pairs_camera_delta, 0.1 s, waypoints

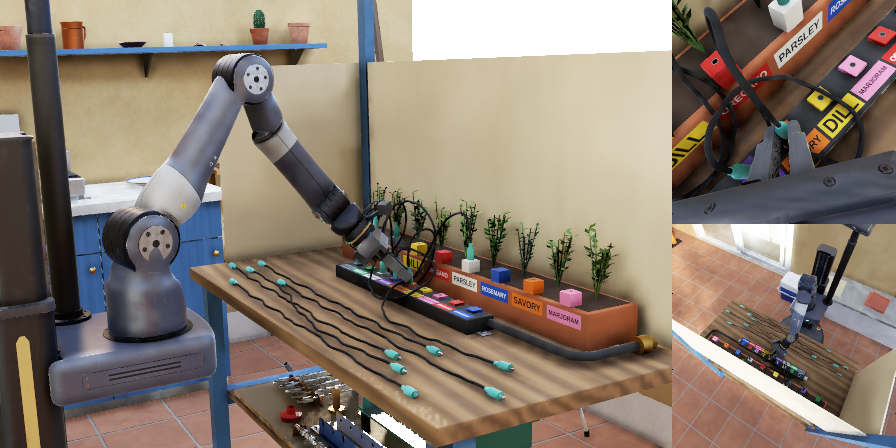R 150 109 1816, 73 68 9, -8 21 -97, 12. Base. Camera 505, -4 -98 -19

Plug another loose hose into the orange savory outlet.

position x=-1 y=-1 z=+1 rotation rx=+0.3 ry=-0.3 rz=+0.6 grip=-12 | base forward=+0 left=+0 turn_left=+0.0
